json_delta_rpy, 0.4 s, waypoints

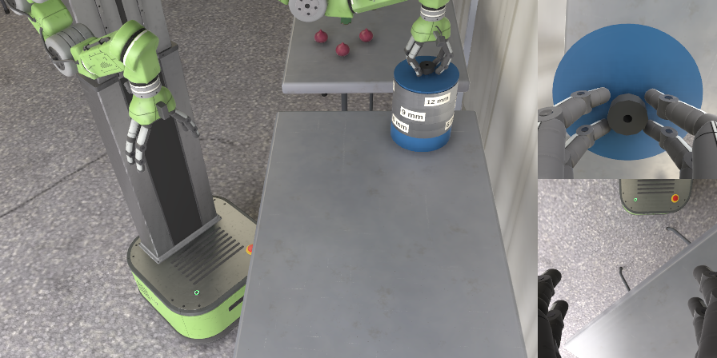R 342 -183 319, 0 0 -100, 0 100 0, 126, tips 18 -74 147, 18 74 147, -18 74 147, -18 -74 147. L 521 529 228, 0 0 -100, -63 -78 0, 34, tips 18 24 147, 18 -25 147, -18 -25 146, -18 25 146. Base. Camera 1269 -616 1132, -57 44 -69, 68 73 -10

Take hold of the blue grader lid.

{"right": {"position": {"x": 0.1, "y": 0.0, "z": -0.1}}, "left": {"position": {"x": -0.8, "y": 0.3, "z": -1.1}, "rotation": {"roll": 0.1, "pitch": -0.4, "yaw": -0.5}, "grip": 0.23, "thumb": {"thumb_x": 0.0, "thumb_y": -4.0, "thumb_z": 0.0}, "index": {"index_x": 0.0, "index_y": 3.5, "index_z": 0.0}, "middle": {"middle_x": 0.0, "middle_y": 3.0, "middle_z": 0.0}, "ring": {"ring_x": 0.0, "ring_y": -3.0, "ring_z": 0.0}}, "base": {"forward": -0.1, "left": 0.1, "turn_left": 0.0}}
